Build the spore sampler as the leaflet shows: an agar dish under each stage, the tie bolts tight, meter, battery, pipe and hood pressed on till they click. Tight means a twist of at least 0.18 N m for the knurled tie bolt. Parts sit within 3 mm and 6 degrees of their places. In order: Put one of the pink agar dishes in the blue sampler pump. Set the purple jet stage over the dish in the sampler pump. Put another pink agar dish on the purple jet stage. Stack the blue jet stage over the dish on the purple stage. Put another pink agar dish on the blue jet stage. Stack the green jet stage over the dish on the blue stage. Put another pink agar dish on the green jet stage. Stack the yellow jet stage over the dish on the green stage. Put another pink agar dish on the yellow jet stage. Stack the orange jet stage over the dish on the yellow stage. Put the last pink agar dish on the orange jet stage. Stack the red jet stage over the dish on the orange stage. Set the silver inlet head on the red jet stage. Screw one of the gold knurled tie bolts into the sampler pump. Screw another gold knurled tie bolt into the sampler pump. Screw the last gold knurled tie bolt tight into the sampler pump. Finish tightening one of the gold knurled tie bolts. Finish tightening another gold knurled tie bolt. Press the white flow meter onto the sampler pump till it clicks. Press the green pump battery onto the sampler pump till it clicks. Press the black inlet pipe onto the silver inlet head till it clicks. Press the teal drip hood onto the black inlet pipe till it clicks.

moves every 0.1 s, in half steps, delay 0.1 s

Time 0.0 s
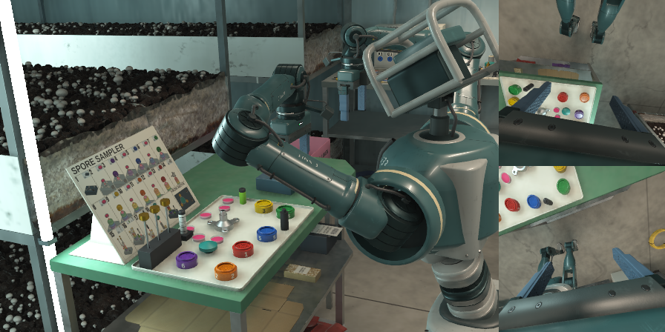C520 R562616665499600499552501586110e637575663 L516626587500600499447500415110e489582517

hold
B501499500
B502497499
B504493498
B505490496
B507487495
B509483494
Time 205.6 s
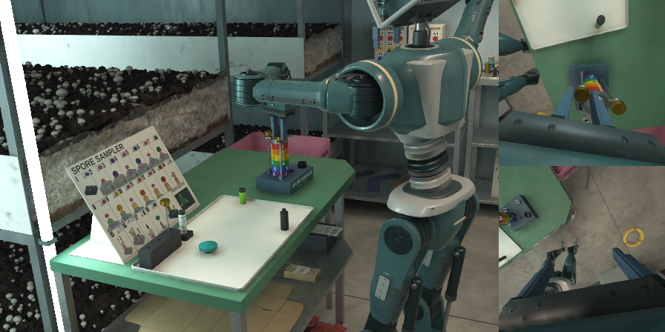C520 R609589785499600499571501570110e681548765 L514652735501600499437501578031e492593663

hold
L500500500500500500497
hold
L500500500500500500497
hold
L500500500500508500500
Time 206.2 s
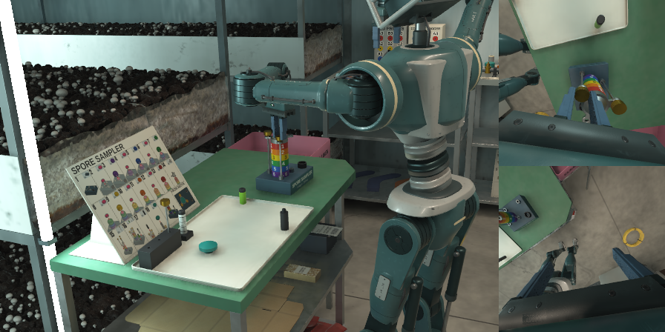C520 R609589785499600499571501570110e681548765 L514652735501600499438501578026e492593663

L500500500500544500500
L500500500500582500500
L500500500500602500500
L500500500500608500500e500498500
L500500500500608500500
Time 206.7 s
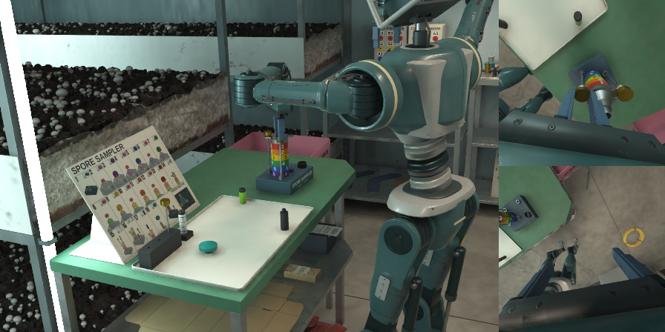C520 R609589785499600499571501570110e681548765 L514652735501600499482501598025e492593663

L500500500501606498500
L500500500501606498500
L500500500503606500500
L500500500502608501500
L500500500500608500500
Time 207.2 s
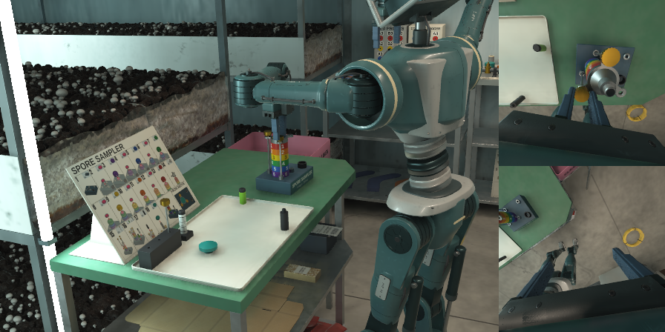C520 R609589785499600499571501570110e681548765 L514652735501600499571500570025e492593663

L500500500500608500500
L500500500501608498500
L500500500501606498500e500494497
L500500500500606500500
L500500500500608500500
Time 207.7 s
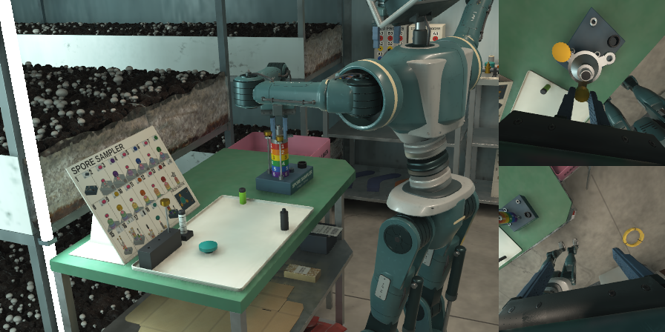C520 R609589785499600499571501570110e681548765 L514652735501600499598499480025e492594663

L500500500501608498500
L500500500501608498500
L500500500500606500500
L500500500500606500500
L500500500500608500500
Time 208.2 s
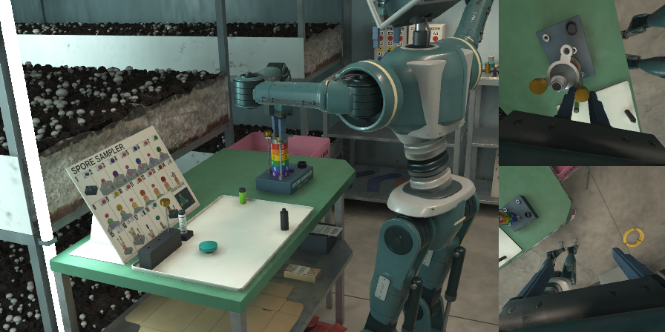C520 R609589785499600499571501570110e681548765 L514652735501600499539499408025e492594663

L500500500500608500500
L501500498500606500500
L501500498501606498500
L501500498501608498500e500494500
L501500498500608500500
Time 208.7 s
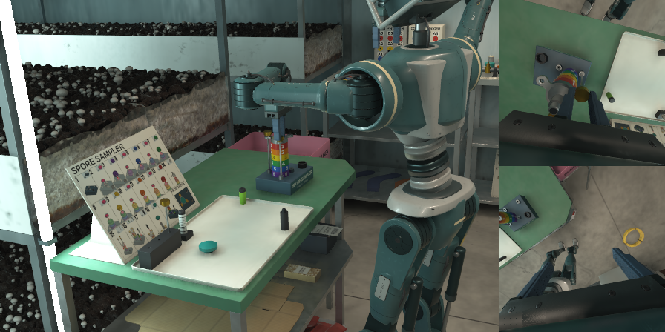C520 R609589785499600499571501570110e681548765 L514652735501600499446500416025e492595663

L501500498500608500500
L501500498500608500500
L501500498500600500506
L501500498500564500500
hold
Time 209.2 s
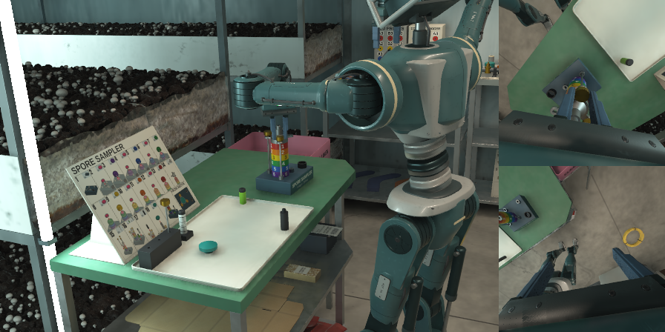C520 R609589785499600499571501570110e681548765 L514652735501600499400501497031e492595663

hold
hold
hold
L500480500500500500500
L495462496500498500500
L475462474502484501500
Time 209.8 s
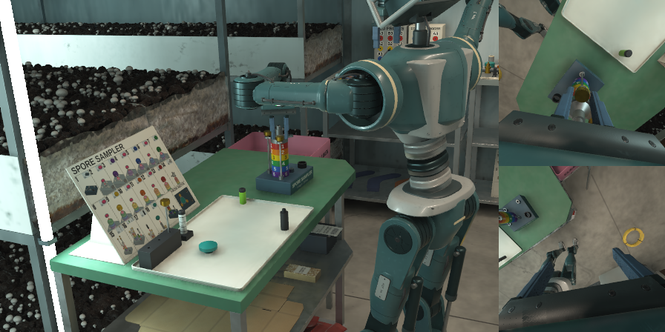C520 R609589785499600499571501570110e681548765 L514651735501600499400501507031e492594663

L454478445499468502500
L438494429500456500500
L433504423500452500503
L430510420500450500500
L429512417500450500500e491500411
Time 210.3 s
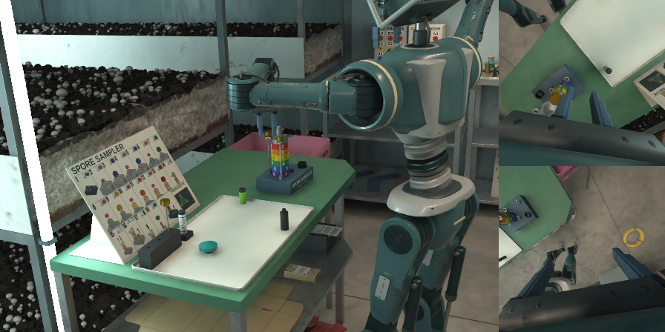C520 R609589785499600499571501570110e681548765 L502646721500600500402500478033e487592647

L429512417500450500500
L428510419500450500500
L428512419500450500500
L429512417500448500500
L429512417500448500500
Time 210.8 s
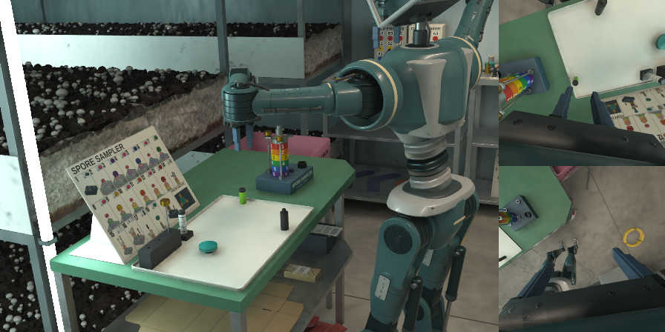C520 R609589785499600499571501570110e681548765 L483649700500600500422500437034e487593624

L428512419500450500503
L428512419500450500500
L428512419500450500500
L429512417500450500500
L431510419500450500500
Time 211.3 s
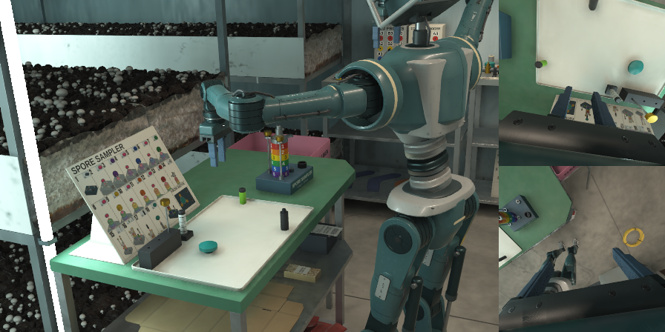C520 R609589785499600499571501570110e681548765 L464652678500600501459501409037e491595607

L431510419500450500500
L431512419499450502500
L428512419499450502500e509496482
L428512419500452500503
L433512423500454500500
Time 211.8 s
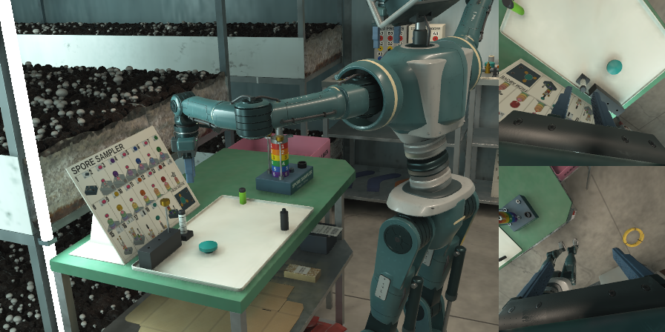C520 R609589785499600499571501570110e681548765 L446655657500600500505500400037e495596599

L439512427500456500500
L451506446499466502500
L466504462499476502500
L483502482
L496502495500496500500
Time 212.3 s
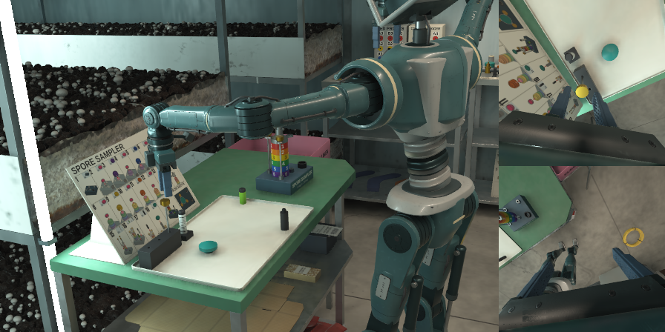C520 R609589785499600499571501570110e681547765 L431657640500600500538500408040e495596599

L500500500
hold
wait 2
L500512503500500500494
L501526506
L499532504
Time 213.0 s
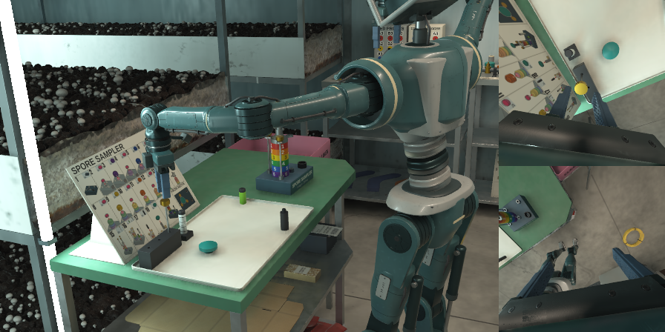C520 R609589785499600499571501570110e681547765 L431658639500600500540500408040e495596599

L500528503499502502500
L500516500
L500506500500500500496
hold
L500500500500500500494
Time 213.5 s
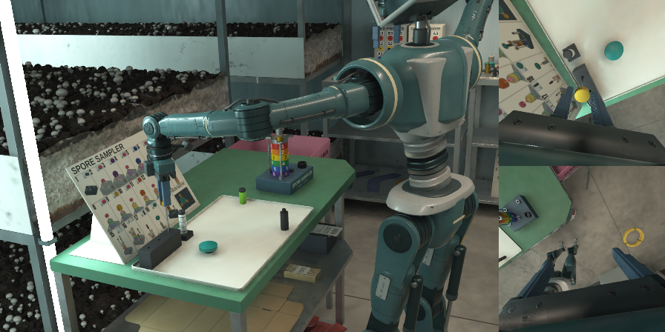C520 R609589785499600499571501570110e681547765 L431664640500600500540500408033e494598600

hold
L500500500500500500494
L500500500
hold
hold
L500480500500500500494
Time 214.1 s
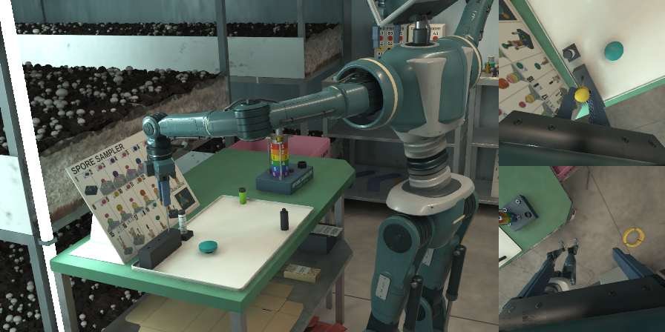C520 R609589785499600499571501570110e681547765 L431664640500600500540500408025e494598600

L500458500
L500434500
L503418500
L504404501
L506400499500494500500
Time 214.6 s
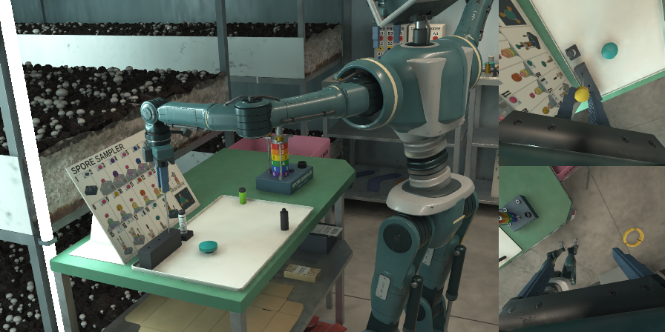C520 R609589785499600499571501570110e681547765 L431651640500600500540500408025e495595599

L507418498501460498500
L505438496501424498500e500482503
L507450498500404500500e503484500
L510450497500400500500e500486500
L511448496500398500500
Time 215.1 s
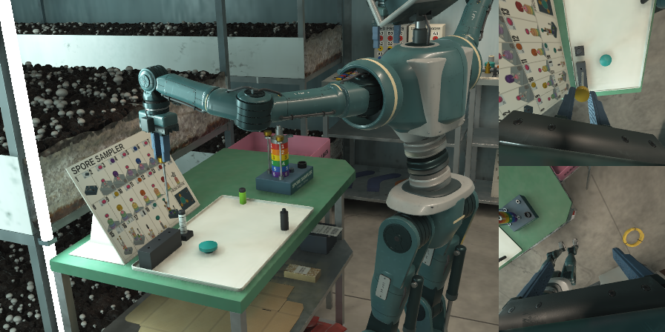C520 R609589785499600499571501570110e681548765 L432631639500600500576500436025e495591599

L511446496501396498500
L511446496501398498500
L508450496500406500500
L507462498500428500500
L505474496500450500500
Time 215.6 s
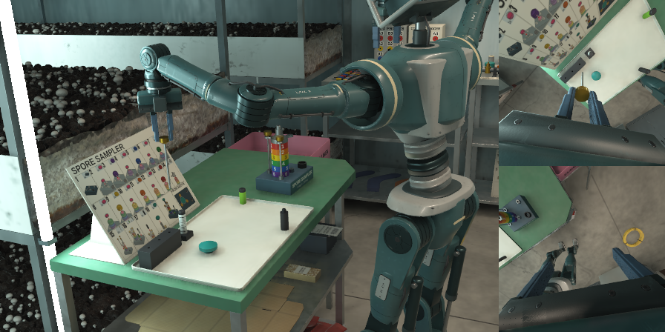C520 R609589785499600500571501570110e681548765 L435617638499600500598500521025e495588600

L504486498500474500500
L500496500
hold
hold
hold
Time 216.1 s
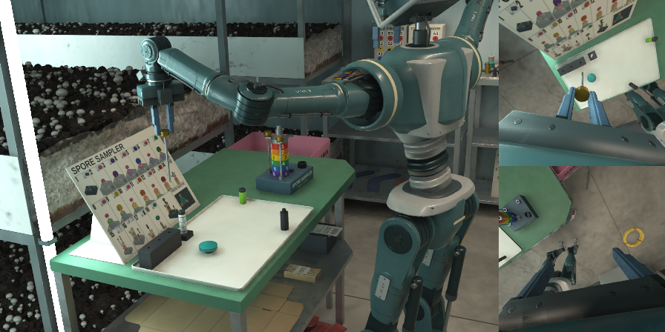C520 R609589785499600499571501570110e681548765 L435614638499600500590501543025e495587600

L510498517500506500500
L521496538498512499500
L533494562498520499500
L543494580498526499500
L549494592498528499500e491488526
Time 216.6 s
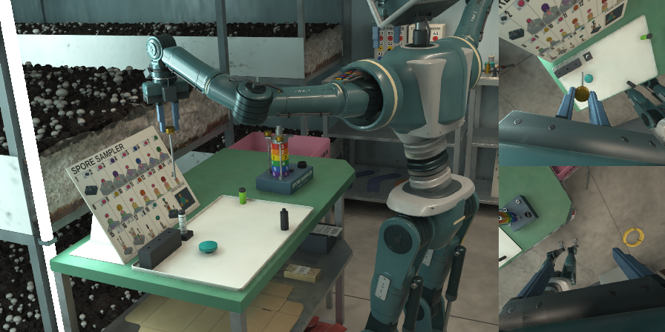C520 R609589785499600499571501570110e681548765 L439613645500600499594500535025e494587602

L554492595498530499500
L557490595500532500500
L557492595501532498500
L558492593501530498500
L561494593500530500500e490480550
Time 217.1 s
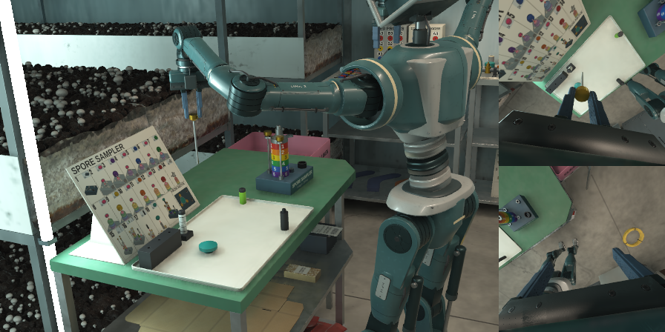C520 R609589785499600499571501570110e681548765 L454611670500600498600500508025e491584611

L562494591502532501500e494472548
L563490590502532501500e495472554
L564492588501530498500e498468556
L565494586501530498500e500470560
L567492585500530500500
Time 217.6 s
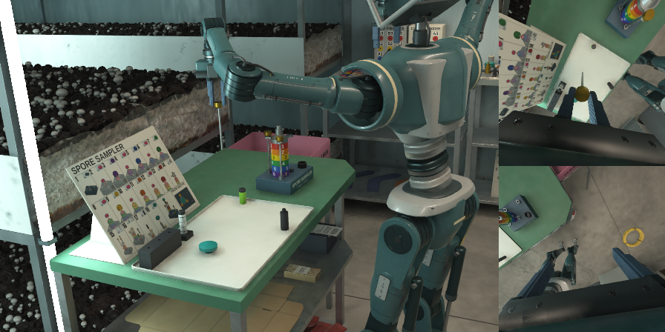C520 R609589785499600500571501570110e681548765 L470610694499600498598500480025e489578625

L568492586500532500500
L571492585500532500500
L571492583502530501500
L573492579502530501500
L576492579501530498500
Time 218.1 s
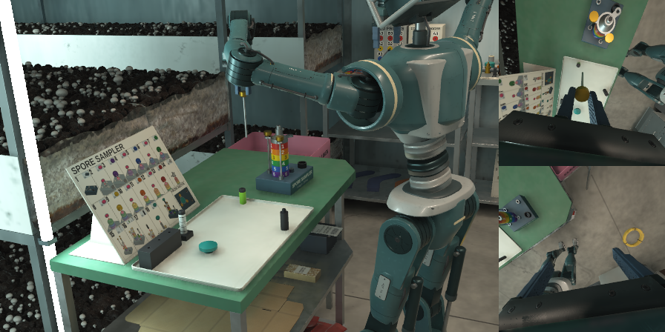C520 R609589785499600500571501570110e681548765 L489608716499600499588500453025e490573644

L576494579501530498500e526484579
L574494578500532500500e531484576
L575494576500530500500e535488576
L578496573500528500500e540492577
L573510567500526500500e539498569
